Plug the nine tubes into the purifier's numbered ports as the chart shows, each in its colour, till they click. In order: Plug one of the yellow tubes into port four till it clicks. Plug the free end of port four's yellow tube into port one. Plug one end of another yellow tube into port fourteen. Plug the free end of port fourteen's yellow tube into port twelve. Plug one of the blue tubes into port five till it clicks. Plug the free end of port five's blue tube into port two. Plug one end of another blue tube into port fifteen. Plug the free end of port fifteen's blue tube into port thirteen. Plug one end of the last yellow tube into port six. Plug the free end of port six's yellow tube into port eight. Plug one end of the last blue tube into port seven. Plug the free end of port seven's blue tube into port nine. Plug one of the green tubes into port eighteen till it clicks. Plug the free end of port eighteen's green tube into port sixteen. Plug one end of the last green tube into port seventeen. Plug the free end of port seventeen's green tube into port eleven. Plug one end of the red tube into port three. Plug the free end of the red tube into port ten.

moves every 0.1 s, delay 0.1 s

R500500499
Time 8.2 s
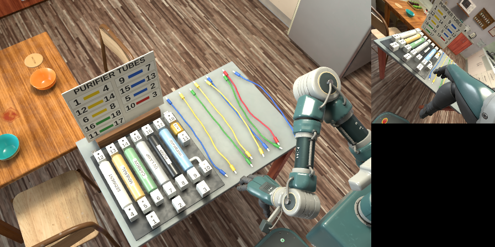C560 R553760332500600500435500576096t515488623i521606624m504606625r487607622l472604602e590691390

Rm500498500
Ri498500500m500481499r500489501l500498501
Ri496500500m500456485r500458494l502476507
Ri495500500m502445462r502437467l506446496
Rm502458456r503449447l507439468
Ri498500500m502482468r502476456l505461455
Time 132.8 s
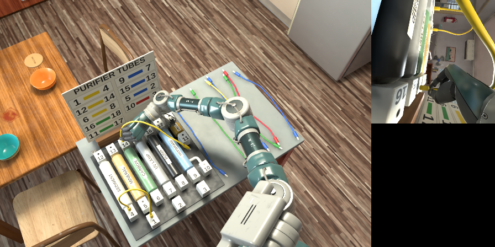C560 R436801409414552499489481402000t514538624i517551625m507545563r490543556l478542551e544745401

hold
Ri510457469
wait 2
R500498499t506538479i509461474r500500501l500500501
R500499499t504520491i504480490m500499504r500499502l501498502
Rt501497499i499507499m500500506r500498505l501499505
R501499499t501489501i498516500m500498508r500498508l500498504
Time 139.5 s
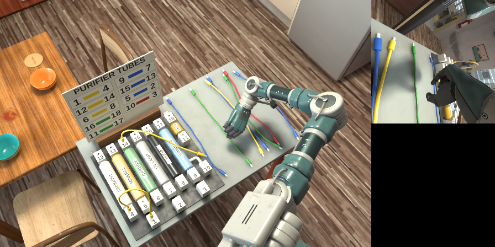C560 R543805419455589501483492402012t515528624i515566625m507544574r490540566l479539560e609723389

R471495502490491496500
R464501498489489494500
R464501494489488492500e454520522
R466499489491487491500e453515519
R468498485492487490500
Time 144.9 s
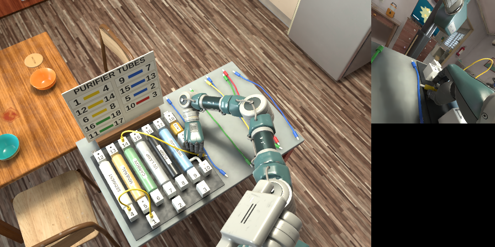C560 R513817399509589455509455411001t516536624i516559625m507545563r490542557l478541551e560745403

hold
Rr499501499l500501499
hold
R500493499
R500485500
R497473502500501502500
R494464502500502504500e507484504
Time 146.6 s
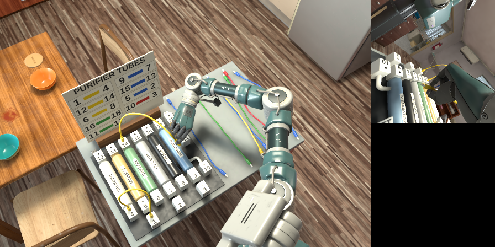C560 R488784397451576457498450414000t517536624i516558625m507545563r490543556l478542551e576735403

R469490493496519508500t502523490i504478490
R468492493497520507500
R468493492498520505500t503523490i500476489
R468493492498521503500i503477490
R468495492499521501500
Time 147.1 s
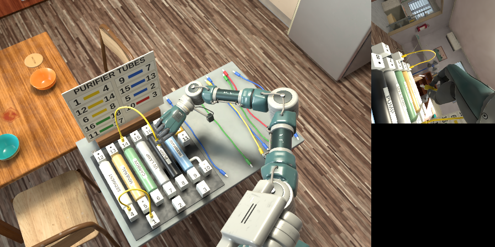C560 R471779395432568474474444421000t516537623i517558625m507545563r490543556l478542551e580735402

R468496492500521500500
R468497492501521499500
R468497492501521498500
R469498492502520497500
R470499492503520496500
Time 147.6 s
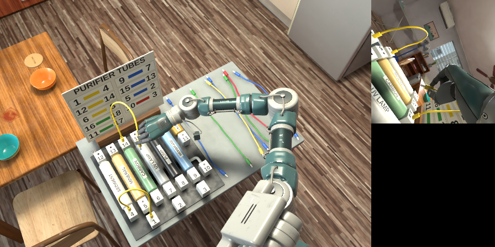C560 R455778393429571500446446435000t516537624i516558625m507545563r490543556l478542551e579735402

R471500493504519496500
R472499493504519496500
R472499493505518496500
R473499494506519495500e458461503
R474501495506519494500
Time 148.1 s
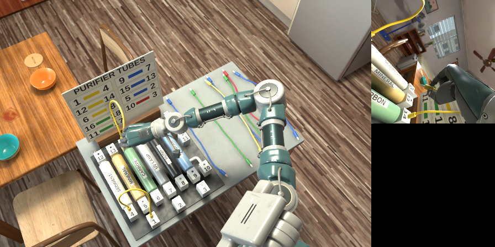C560 R440779391439575526424455453000t516537624i516558625m507545562r490543556l478542551e563723405

R476503496507519493500
R476503496508519493500e450482493
R476503496509518493500e451492491
R477505495509518492500e451499489
R477505496509518493500e449496485
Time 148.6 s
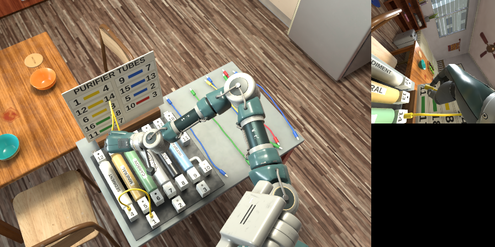C560 R430781391459576550409469473000t516537624i516558625m507545562r490543556l478542551e544714402

R478506496510517493500
R478506497510517493500
R479508497511516493500
R480509498511516493500
R482511498512516493500
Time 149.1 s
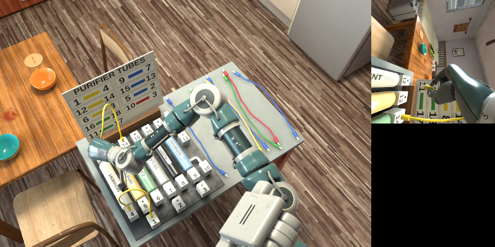C560 R419785391489568573401485499000t516537624i516558625m507545562r490543556l478542551e513714390

R482511499512516493500e459519470
R484514500512515493500e461528469
R485517502512514492500t504519493i504480492e465532468
R488520503512513493500t504522491i504478490
R492524505512511494500t503523490i503476489e476541470
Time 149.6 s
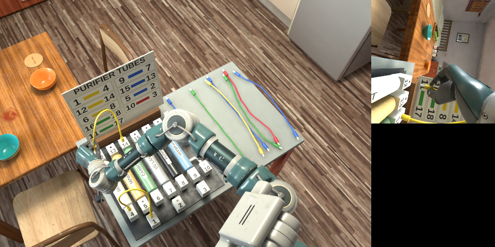C560 R412792392518551584403496523000t517537624i520558625m507545563r490543556l478542551e494726374

R497520504509508496500e486536479
Rt502515494i499483493e495521491
R501500500t503513495i500486494
Rt502509497i500490496
hold
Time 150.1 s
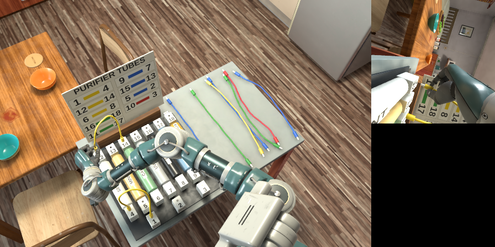C560 R411797394526544586405497530000t519536624i516558625m507545563r490543556l478542551e491735369

Ri501490497
hold
hold
hold
hold
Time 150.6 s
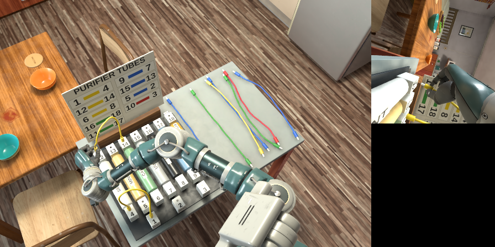C560 R411798394525544586405497530001t519536624i516559625m507545563r490543556l478542551e491735369

Rt499510497
R501499499
hold
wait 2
R501499499499500499500
R500500498497500496500
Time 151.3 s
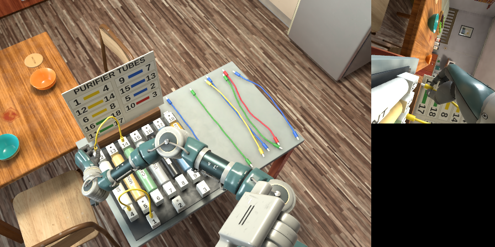C560 R411798394525544586405497530001t518536624i516559625m507545562r490543556l478542551e491735369

R500501498494500493500t498510497i502489496
R499503497492500491500
R499503498492500491500
hold
R501500498498500498500
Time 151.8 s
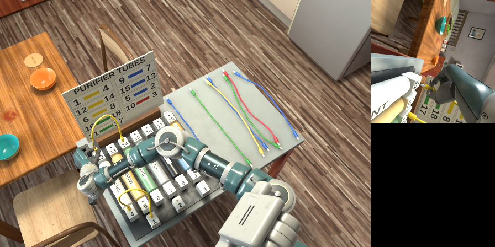C560 R411799393531549581405511529001t516536624i516558625m507545563r490543556l478542551e491734369

hold
R501499499
hold
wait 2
R501500499500500505500
R501501499499500510500
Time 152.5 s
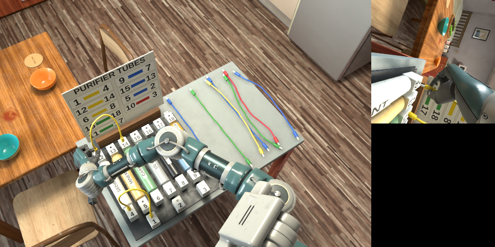C560 R411799393532550581405513529001t516536624i516558625m507545563r490543556l478542551e491734369

R501503500499500508500
R501504500
R500505498
R500505498
hold
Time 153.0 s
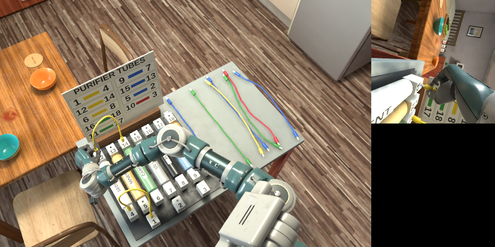C560 R411801393527554580404505529001t516536624i516558625m507545563r490543556l478542551e493736371

R501502499
Rt502513495i502487495
Rt502516494i503485494
Rt502518493i503483493
Rt503520492i504480492
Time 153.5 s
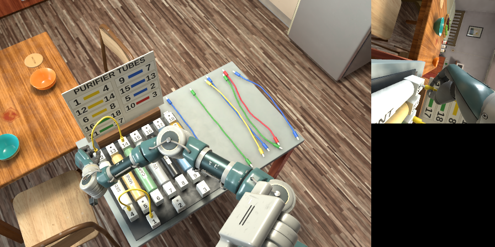C560 R411802393527553580404505529000t515537624i516558625m507545563r490543556l478542551e492736370

Rt503522491i504478490
Rt503523490i503476489
R502501499500500500500
Rt504520493i504480492
Rt504521491i504478490
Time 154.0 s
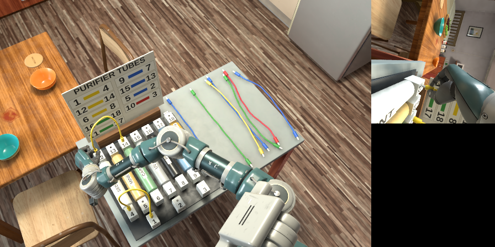C560 R411802393527554580404504529000t515537623i516558625m507545562r490543556l478542551e493736370

Rt504523490i503476489
Rt504522491
hold
hold
R504500499501500506500t505526488i503471486
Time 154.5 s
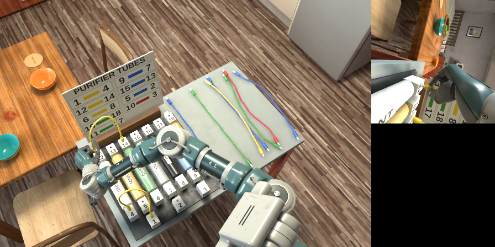C560 R411802393527554580404504529000t516538624i518558625m507545563r490543556l478542551e493736371

R507501498502500511500t507537478i506462476e505500507
R507504498502500509500t507539477i507461475
R505508498t507540476i508460474
R503511499
R503513499
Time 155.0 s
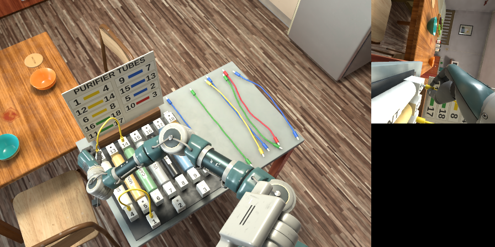C560 R412803393521554581405493529000t516539623i516559625m507545563r490543556l478542551e494737372

R504514499
R505515499t509537478i510458473
R505515500t507537477
Rt506534479i510455472
hold
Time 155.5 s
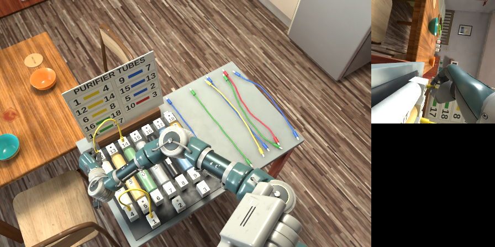C560 R412806392520554582405492529000t513544621i515563626m507545563r490543556l478542551e494739372

hold
Rt509528482i509459475
hold
hold
R503500501
R501497498
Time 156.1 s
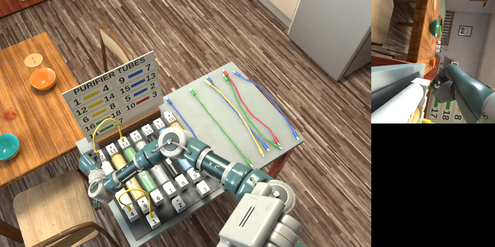C560 R412807391520554582404492528000t512548620i516559625m507545562r490543556l478542551e494739371

R500496498
Rt508529481i508459474
hold
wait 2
R502499499t507526484i507463478m500500501r500500501l500500501
Rt504509495i503479490m500498503r500499502l500500503
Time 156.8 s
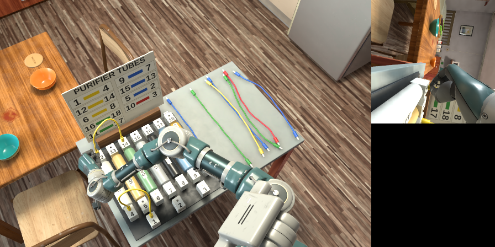C560 R412806391521555581404494529000t513547620i517558625m507545562r490543556l478542551e494739371

R502500499t502487503i499501499m500498506r500499505l501498507
Rt502480504i498509500m500499510r500498505l501498504
Rt502478504i499511501l500499503
R501498498t500491502i499507501r500500502l500500502
R497491492t500498501i500503501m499500502r500500502
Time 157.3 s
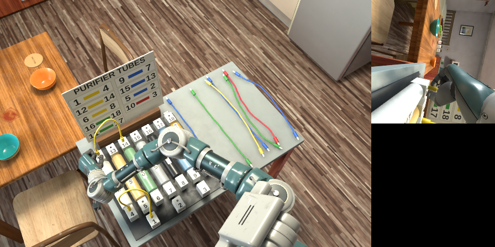C560 R412806391521554581405494529012t515528624i515566625m507543573r490541562l478540556e494739371

R494483485499500500500i500499500r500500502
R491471483496500499500r500500502l501500501e494483496
R490466486494500498500r500500502e496479498
R493474487497500499500l501500501e494485495
R499489485501500500500l500499501
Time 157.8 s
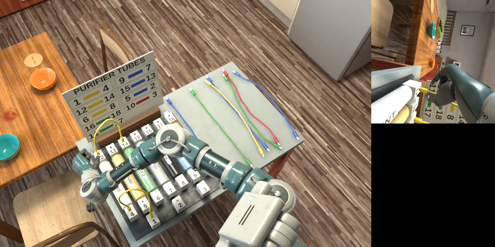C560 R409795385522558578404497529012t515528625i515566625m506543574r490541565l479540558e492731370

R502492483504500501500r500499501
R502486483505500502500
R502488488
hold
hold
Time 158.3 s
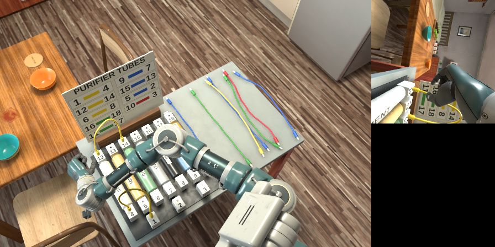C560 R409790379521555581404493529012t515528625i515566625m506543574r490540566l478539559e490730368

hold
hold
R501499498501500500500
hold
hold
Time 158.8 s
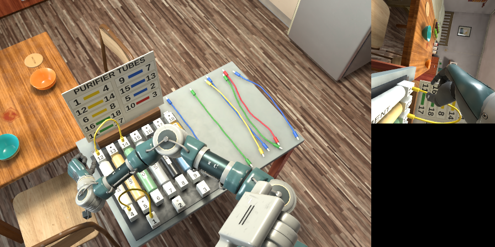C560 R409790379521554581405493529012t515528625i515566625m506543574r490540566l478539559e490730368

hold
R495489499502496501500t500503499
R491477498505491501500t500508498i500495499m500500499r500500499l501500499
R487465499507486502500t500501500i500499500m500501500r500500501l501500500
R487460499509484502500t500503499i500497499r500501500e508476510
R489457500510482501500t501509498i501491498m500500498r500501498l500501498e509473511
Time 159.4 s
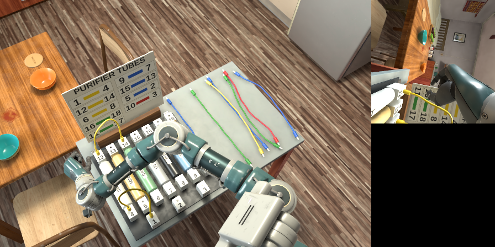C560 R405780379508548587402490515007t515532624i515564625m506543573r490540566l479539559e492723371

R492458501510482500500t500501500i500499500m500500501r500500501l500500501e513471513
R495460503510482499500t500504499i500496499m500500499r500500499l500500499e517471515
R498462504510482499500t499492502i499505502m500500502r500499501l500500501
R502464505511483498500
R505465507511483497500r500500501
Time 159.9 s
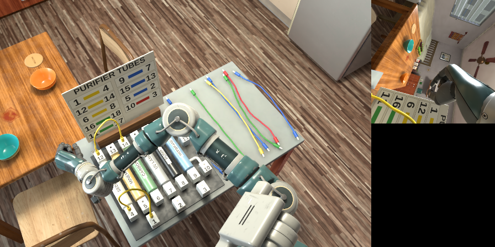C560 R400760381480532592402491482004t515534624i515562625m506543573r490540565l479539559e501709379

R508468508511483496500t500498500i500501500
R511470508510483496500e533477519
R515473508510483496500e535479518
R518475509510483496500e540488522
R521477509510483497500e544498525
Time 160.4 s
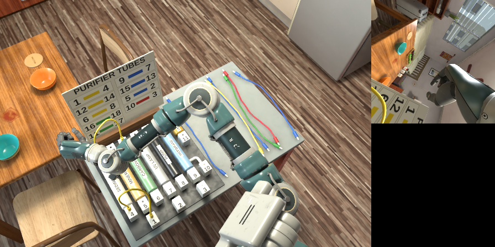C560 R405744385455518587412503453008t515530624i515564625m506543574r490540566l478539559e518698389

R523478509511483497500
R525480509512483498500
R527482509512483499500
R529485509513484500500
R531486510514485500500
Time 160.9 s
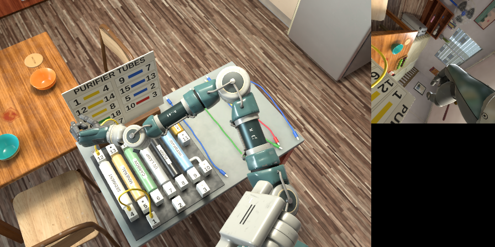C560 R416734390431504572429518431009t515530624i515564625m506543574r490540566l478539559e542698398

R532488511515486501500
R533489513516487502500
R534493515517489502500
R535496516518490502500
R536500517518492501500
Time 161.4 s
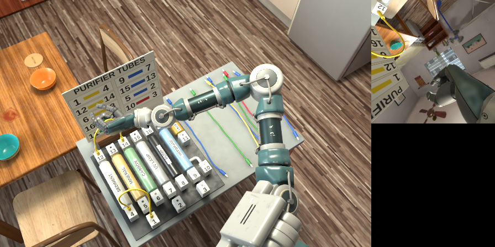C560 R432728396417484553445537425009t515530624i515564625m506543574r490540566l478539559e566707403

R536504519519493501500
R535506520520495500500
R535511522520496498500
R535513522520497497500
R535518523520497496500
